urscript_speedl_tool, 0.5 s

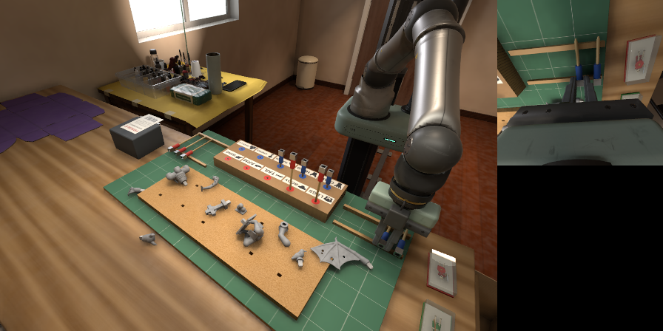R 284 459 335, -6 100 -6, 78 1 -63, 13. Base. Camera 491, 0 61 79, 100 0 0

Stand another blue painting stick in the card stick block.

speedl(in_tool([0.016, -0.039, -0.078, -0.01, -0.12, 0.02]), a=5)
rq_move(254)
set_base([0.000, 0.000, 0.000])
